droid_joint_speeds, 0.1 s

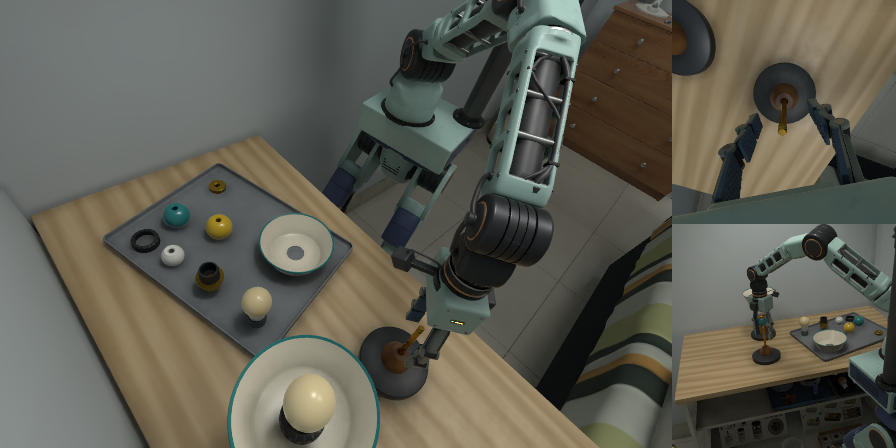R joints -44 47 -19 75 15 59 85, 538 328 134, 2 0 -100, -88 -47 -2, 72. Torso joints 326. Camera 859 290 667, -59 -29 -75, -60 78 17

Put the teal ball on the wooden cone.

[0.06, -0.31, -0.04, -0.16, -0.12, 0.49, -0.10, 0.48, 0.000]
